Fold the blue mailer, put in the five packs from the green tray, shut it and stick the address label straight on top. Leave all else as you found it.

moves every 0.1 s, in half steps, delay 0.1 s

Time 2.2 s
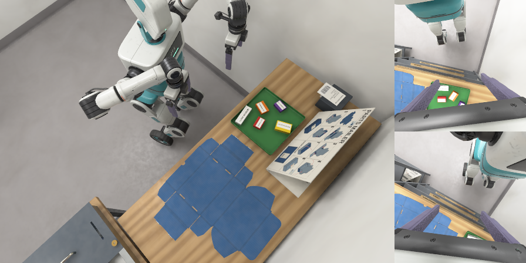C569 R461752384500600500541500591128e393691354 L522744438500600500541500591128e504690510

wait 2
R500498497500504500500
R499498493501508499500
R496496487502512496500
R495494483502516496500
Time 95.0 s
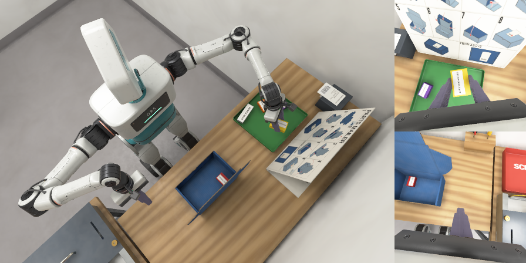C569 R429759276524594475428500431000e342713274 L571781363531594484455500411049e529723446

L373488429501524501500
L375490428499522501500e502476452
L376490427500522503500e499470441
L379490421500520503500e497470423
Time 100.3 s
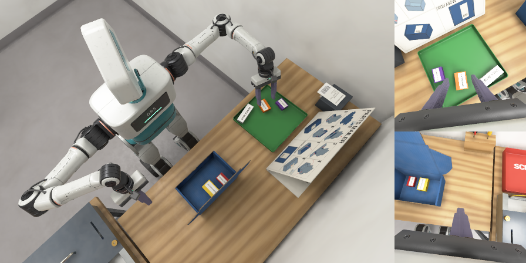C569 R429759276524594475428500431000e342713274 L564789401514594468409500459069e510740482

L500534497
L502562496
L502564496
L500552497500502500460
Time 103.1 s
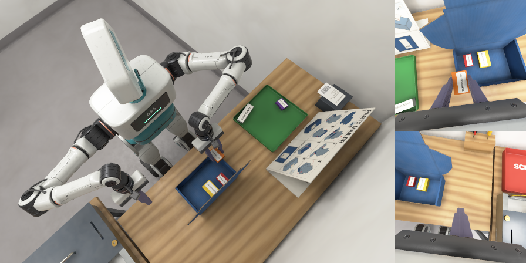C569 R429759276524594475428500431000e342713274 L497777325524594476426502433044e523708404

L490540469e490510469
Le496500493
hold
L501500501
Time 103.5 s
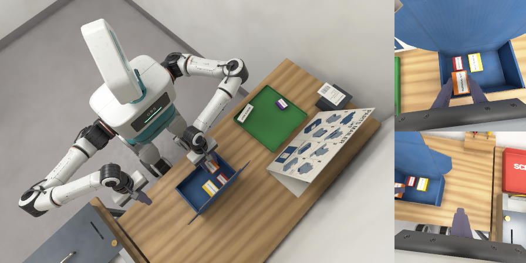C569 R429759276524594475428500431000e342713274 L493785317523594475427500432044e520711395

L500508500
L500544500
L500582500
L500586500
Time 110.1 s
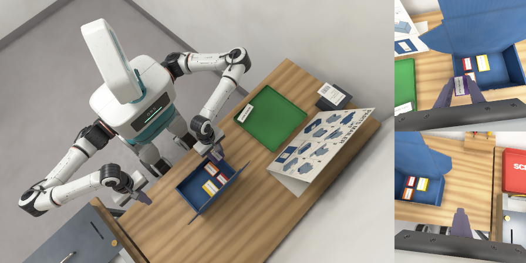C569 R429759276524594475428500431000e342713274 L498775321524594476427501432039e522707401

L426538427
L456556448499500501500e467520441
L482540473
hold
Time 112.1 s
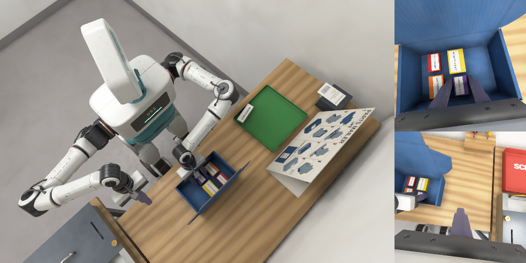C569 R429759276524594475428500431000e342713274 L480802304524594475427500432051e511719376

L512388524500494500500
L531386545501488501506
L560418575501482501500e533454582
L583460600500476500500
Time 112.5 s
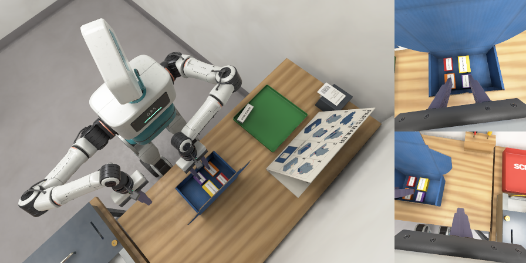C569 R429759276524594476428501431000e342713274 L485778312525594476431500427051e513708385

L594490612500472500500
L597502615503470500500
L597506618503466500500
L594510618503460500500e525516614
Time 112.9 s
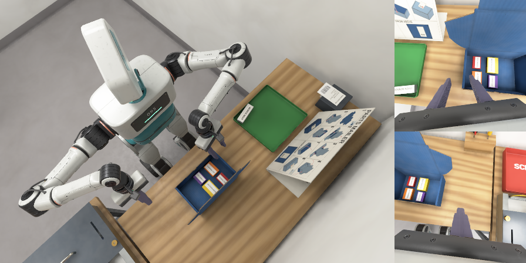C569 R429759276524594476428501431000e342713274 L505775336529594481448499415057e523706409

L584516616503446500500e514514597
L574520611503432500500e506516574
L562524598503426500500
L550524588503424500500
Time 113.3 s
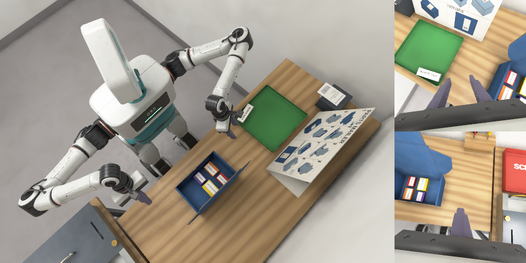C569 R429759276524594476428501431000e342713274 L523779360534594495489499401057e527710432

L543524583501422499500
L540524581501424499500
L539524579503424500500e499516531
L537524578503426500500e498514532
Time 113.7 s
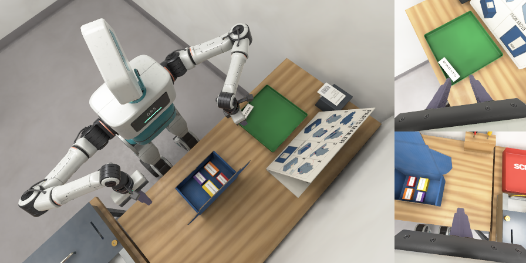C569 R429759276524594475428500431000e342713274 L532784379530594515546499411057e528715441

L533520568501434499500
L524516555501448499500
L513510532501470499500
hold
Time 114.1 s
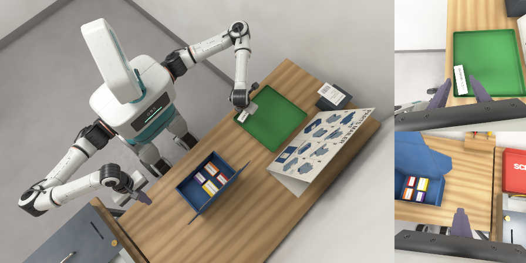C569 R429759276524594475428500431000e342713274 L538788392521594527580500440057e527718448

hold
hold
L500530500
L500556500500500500503
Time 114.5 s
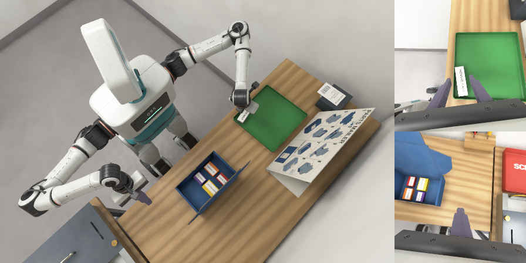C569 R429759276524594475428500431000e342713274 L539789392521594528581499441057e527719449

L500558500
L501546499500500500460
L500526500500500500460
L500508500499500501460
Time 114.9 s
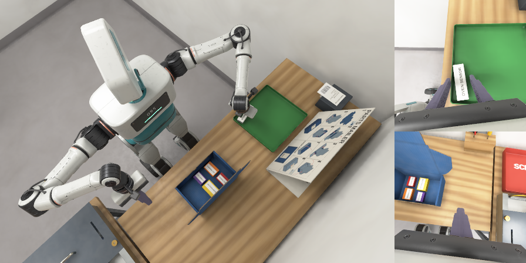C569 R429759276524594475428500431000e342713274 L539801393520594529581500442060e529723447

L500502500497502500460
L499502501500500500490
L500502500500500500490
L500496500500500500490
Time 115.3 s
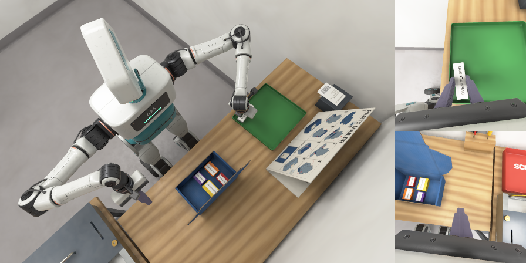C569 R429759276524594475428500431000e342713274 L539801392520594528581500442033e529723447

L499462499500502500490
L497424491500506500500e491468503
L487404471500526500500
L478404450500548500500
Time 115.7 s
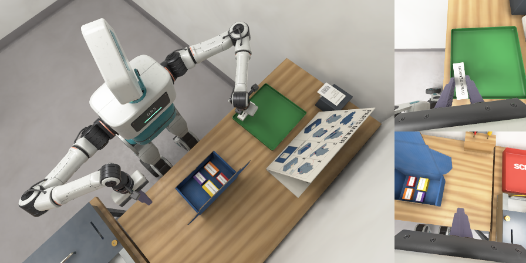C569 R429759276524594475428500431000e342713274 L538790391522594526578499438033e528720448

L470438435503564500500
L464474427503572500500
L463492422500574500500e500480462
L461494421499574501500e498482466
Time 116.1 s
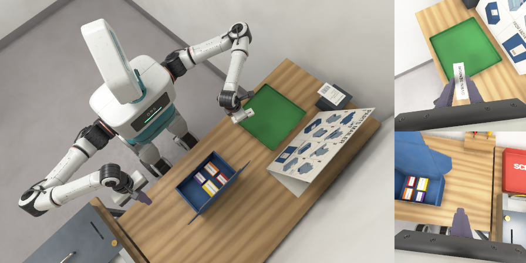C569 R429759276524594475428500431000e342713274 L531778376532594514538501408033e527713441

L460492419499574501500
L457494417499574501500
L446494405499572501500
L433492390499566501500e494484426
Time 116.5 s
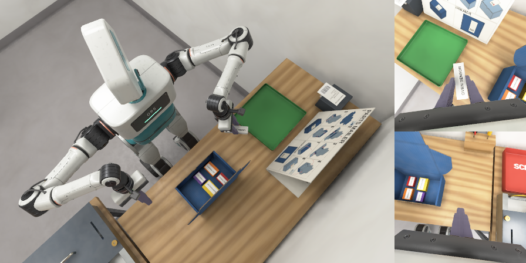C569 R429759276524594475428500431000e342713274 L521777358534594495482501402033e527710432

L422492381499552501500e485478402
L417492380499538501500e474480387
L416494378497528500500
L415494380497522500500
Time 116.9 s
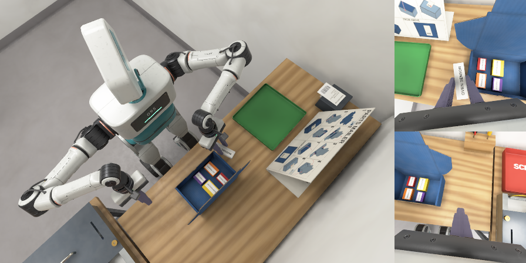C569 R429759276524594475428500431000e342713274 L504775332529594483448501415033e524705411

L415492380497520500500
L415492380497520500500
L416500378499520501500
L423510383497520500500
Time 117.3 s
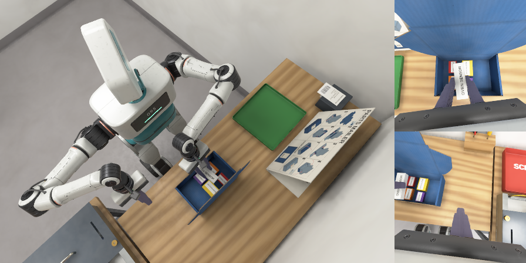C569 R429759276524594475428500431000e342713274 L485774305526594479435501424033e511705385

L445536406497516500500
L470554435497510500500
L491540467
L500514489
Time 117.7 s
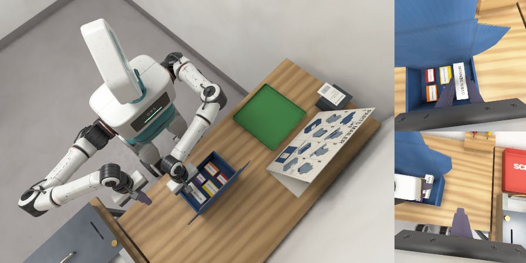C569 R429759276524594475428500431000e342713274 L474782287523594476427501432033e498712368

hold
hold
L501500501
hold
L501524501
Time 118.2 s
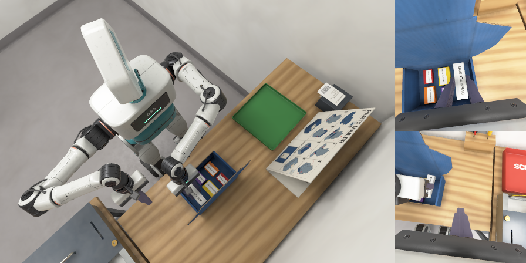C569 R429759276524594475428500431000e342713274 L474782287524594475427500432033e497713367

L500566500
L500588500
L500578500e502532490
L500552500500500500512e499520493
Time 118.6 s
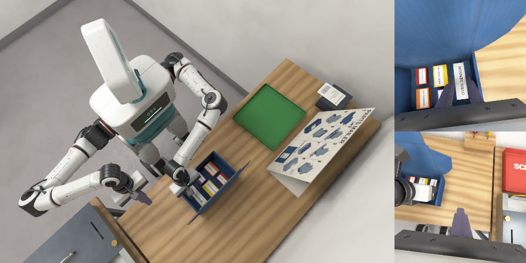C569 R429759276524594475428500431000e342713274 L474797287524594476427501431033e498719366

L500522500e500510497
L500504500
hold
hold
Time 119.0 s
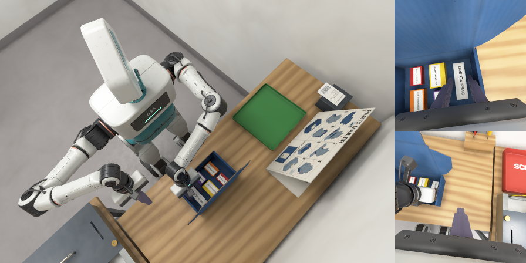C569 R429759276524594475428500431000e342713274 L474801287524594476427501431045e498721365

hold
L501476501
L504436507
L509404516500502500500
L516390526500506500500
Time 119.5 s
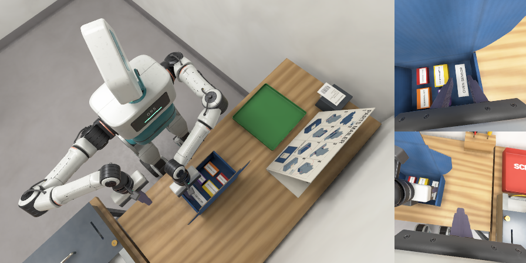C569 R429759276524594475428500431000e342713274 L475792288524594475427500432045e499718366

L535400541500516500500
L559424563501528501500
L575446577501536501500
L582462582501540501500
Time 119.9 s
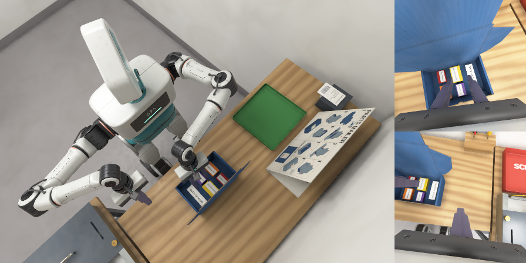C569 R429759276524594476428501431000e342713274 L485772299519594471417500444045e508708379

R516488496500500503500 L585470585503542500500
R544468491 L584472586504542502500e556514618
R573446487503500503500 L585472588504542502500
R594432483504500504500e597434507 L586472586503542500500
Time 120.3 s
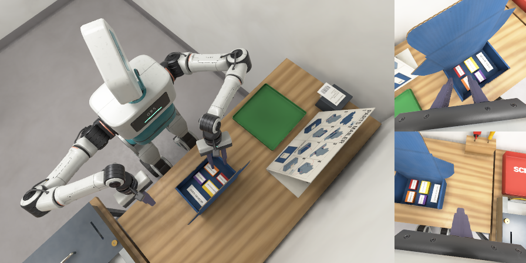C569 R435754275523594476428500431000e347709274 L503764318509594467404500473045e524710405

R605426481505500506500e611434516 L585470579504544502500
R610422482504500504500 L584464569508550500500
R612428488503500503500 L573458533514556498500
R613434498501500501500 L550456483521562494500
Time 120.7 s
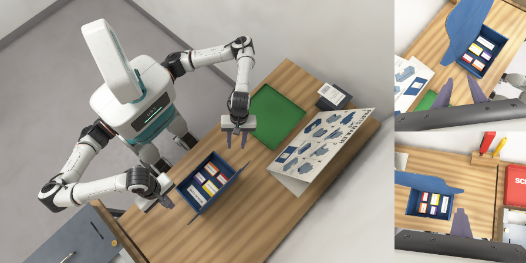C569 R459738271518596480428500431000e371695277 L522756334497595470400500509045e529715425

R606448508 L530458450526560492500
R589468513 L517466443523548492500
R576480517499500499500 L513470447519540491500
R570484516 L513476449517538492500
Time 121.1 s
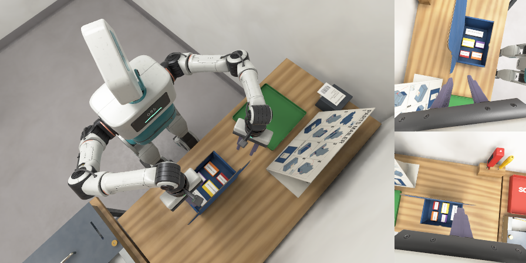C569 R480728273517597482428500431000e396690286 L528747324492599488413498549045e524710404

R562500510 L511504451517536492500
R551518502 L510536452516536491500
R537520498 L508552462512528492500
R518510499 L502564482506514495500
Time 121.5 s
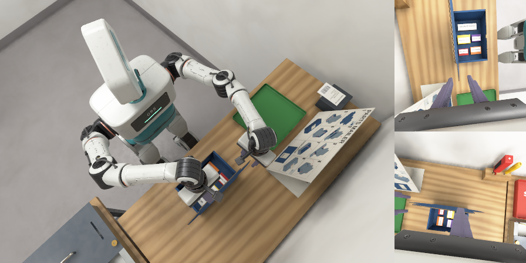C569 R493729275517597482428500431000e411692294 L530750314494600502429495570045e509708380

L499556496
L500528500
L499506499
hold
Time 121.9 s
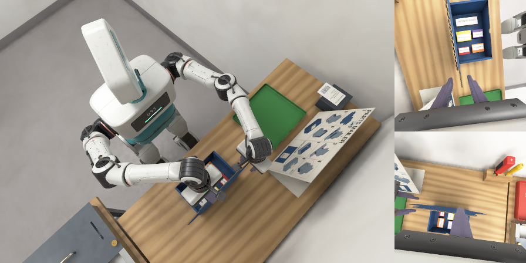C569 R494730275517597481428500431000e413693294 L530759313496600504432495573045e511713379

hold
R498508504 L500500500499500499460
R494514505 L499500501497500497460
R490512510 L499500501499500499460
